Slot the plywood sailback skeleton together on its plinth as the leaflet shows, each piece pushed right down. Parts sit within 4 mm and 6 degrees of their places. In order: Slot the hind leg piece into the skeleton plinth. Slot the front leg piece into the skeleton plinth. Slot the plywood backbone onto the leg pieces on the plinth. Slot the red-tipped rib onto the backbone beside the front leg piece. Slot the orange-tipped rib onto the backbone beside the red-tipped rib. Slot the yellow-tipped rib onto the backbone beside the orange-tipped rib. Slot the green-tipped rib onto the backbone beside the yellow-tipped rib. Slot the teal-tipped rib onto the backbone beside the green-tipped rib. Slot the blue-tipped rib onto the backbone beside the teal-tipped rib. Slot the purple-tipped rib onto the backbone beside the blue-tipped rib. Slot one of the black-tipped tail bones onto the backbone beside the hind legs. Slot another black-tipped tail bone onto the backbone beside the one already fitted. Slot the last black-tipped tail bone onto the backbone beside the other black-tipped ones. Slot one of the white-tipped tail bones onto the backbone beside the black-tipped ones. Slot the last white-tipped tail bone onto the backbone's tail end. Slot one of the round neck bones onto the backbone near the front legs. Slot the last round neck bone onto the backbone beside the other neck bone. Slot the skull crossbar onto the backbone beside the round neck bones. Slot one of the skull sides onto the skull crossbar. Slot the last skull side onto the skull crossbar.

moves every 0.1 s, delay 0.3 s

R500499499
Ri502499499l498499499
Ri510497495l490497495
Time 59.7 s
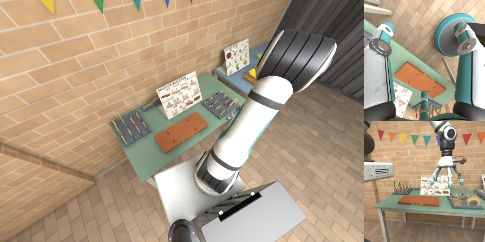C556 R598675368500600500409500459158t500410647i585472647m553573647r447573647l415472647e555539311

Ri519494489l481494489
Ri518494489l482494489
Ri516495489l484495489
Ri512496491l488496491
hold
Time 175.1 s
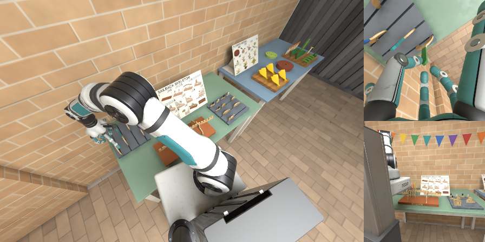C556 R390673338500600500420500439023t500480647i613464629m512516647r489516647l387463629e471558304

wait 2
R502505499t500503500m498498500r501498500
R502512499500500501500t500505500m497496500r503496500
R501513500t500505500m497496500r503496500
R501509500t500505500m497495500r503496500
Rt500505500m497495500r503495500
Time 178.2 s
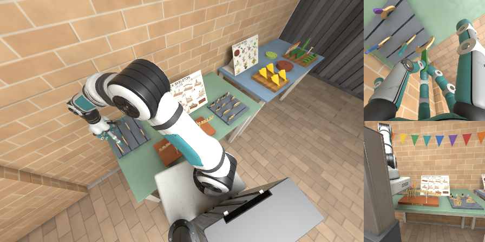C556 R405659337499600500420499440003t500491646i590471646m506508647r494508647l400468640e486545300

R561450502500501499500
R561452504
R560457506
R560464508
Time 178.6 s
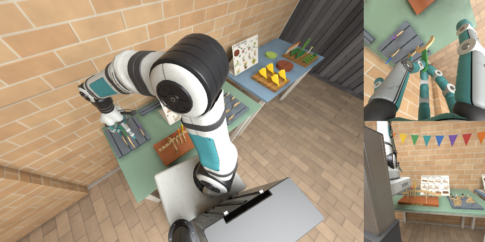C556 R430638337499600500420499441003t500491646i589471646m506508647r494508647l400468640e511532290

R559477511
R559489513500501498500
R559496515
R558499517i501500499m491489492r509489492
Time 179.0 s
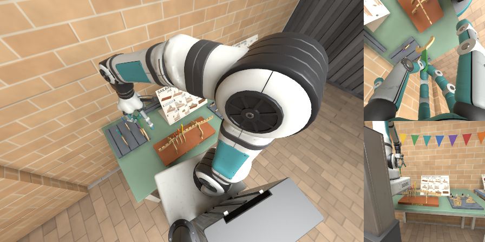C556 R456623341499600500419499441003t500491646i589471646m506508647r494508647l400468640e531529279

R558500520500501499500
R558502522
R556509524t500513492i499500500
R552518525
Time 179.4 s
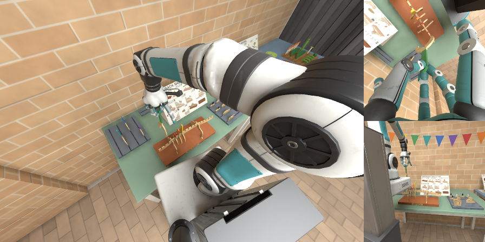C556 R480622348499600500419500442003t500491646i590471645m506508647r494508647l400468640e538530269

R543531521
R532541517
R519547510
R509547505
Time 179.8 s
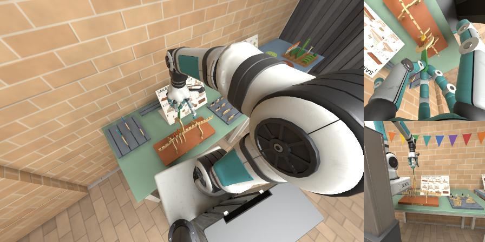C556 R501630357499600500418499442003t500492646i589471645m506508647r494508647l400468640e534530269

R503542502
R501535500
R501523499
R501511500501501500500
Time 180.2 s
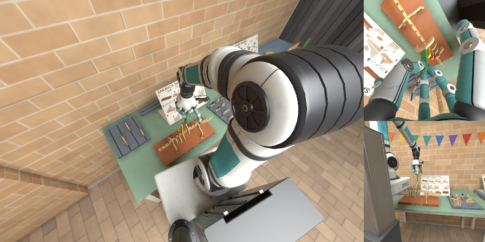C556 R507650360500600500418500442003t500492646i589471645m506508647r494508647l400468640e530529280

R501504499
R501501499
hold
hold
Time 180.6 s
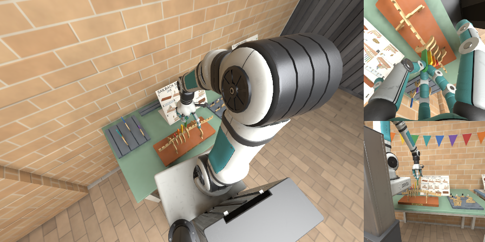C556 R507657360500600501418501443003t500492646i589471645m506508647r494508647l400468640e529529284

hold
R501500501499500501500
hold
R501501500
R501502500
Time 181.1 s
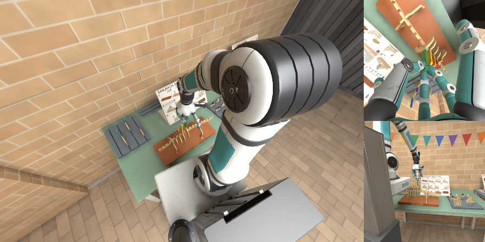C556 R507657360500600500418500443003t500492646i589471645m506508647r494508647l400468640e529529285

R501503500
R501504500
R501505499
R501506499
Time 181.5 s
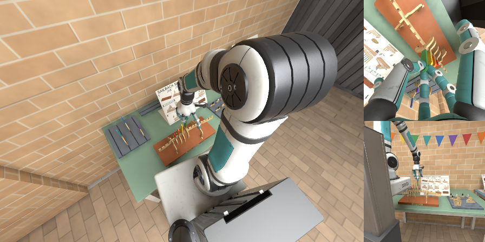C556 R506658360500600500418499443003t500492646i589471645m506508647r494508647l400468640e529530286

R501506500
R501505500
R501504500
R501505500
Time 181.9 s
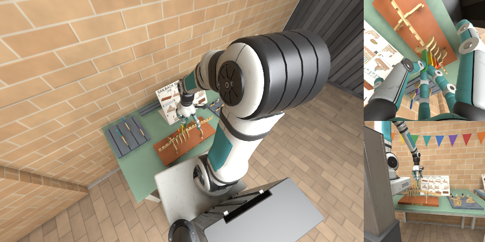C556 R506660360500600500418499443003t500492646i589471645m506508647r494508647l400468640e528530287

R501505500
R501505499
R501505499
R501505500r510489492
